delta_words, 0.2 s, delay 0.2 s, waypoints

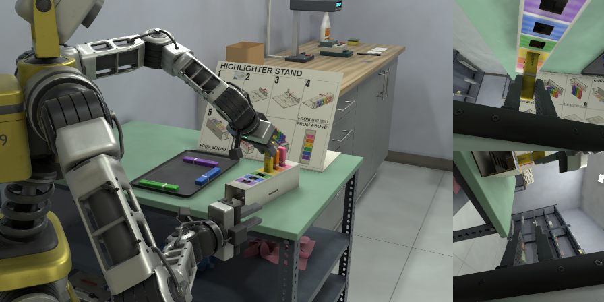R 64 517 1081, 68 0 73, 0 -100 -1, 22. L 104 455 1323, 44 70 56, -77 -4 64, 21. Base. Camera 1434, 0 33 94, 100 -1 0

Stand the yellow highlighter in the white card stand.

R right 1 tipaway 0 L left 2 down 28 tipaway 0 close 21 B500500500
